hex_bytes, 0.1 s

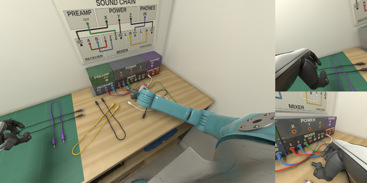R -18 474 447, -52 79 33, 54 0 84, 12, tips 17 28 107, 17 66 108, 6 44 74. L -436 393 174, 4 88 47, 74 29 -61, 12, tips 17 -28 107, 17 -66 108, 6 -44 74. Base. Head -31 45. Camera 512, 0 71 71, 100 0 0

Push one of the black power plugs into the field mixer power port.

8158038767E8823811DFC800800800800800800800800800800800800800800800E0D800800800800800800800800800800800800800800
